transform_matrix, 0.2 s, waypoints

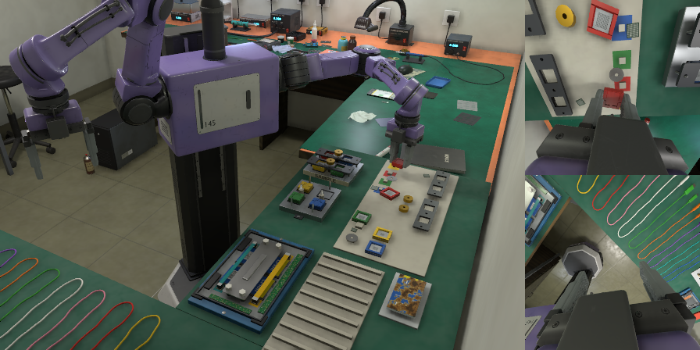R 365 -459 1090, 0 0 -100, 0 -100 0, 94. L 382 437 856, 1 0 -100, -94 -33 -1, 33. Base. Camera 1260 -489 1563, -75 40 -53, 47 88 -1
right matrix: 1.000 0.000 0.000 0.365 0.000 -1.000 0.000 -0.459 0.000 0.000 -1.000 1.090; gripper: 0.094
left matrix: 0.330 -0.944 0.006 0.382 -0.944 -0.330 0.002 0.437 0.000 -0.007 -1.000 0.856; gripper: 0.033
base: 0.000 0.000 0.000

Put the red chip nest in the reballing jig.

right matrix: 1.000 0.001 0.000 0.365 0.001 -1.000 0.000 -0.459 0.000 0.000 -1.000 1.089
left matrix: 0.387 -0.922 0.000 0.379 -0.922 -0.387 -0.003 0.325 0.003 0.002 -1.000 0.876; gripper: 0.030
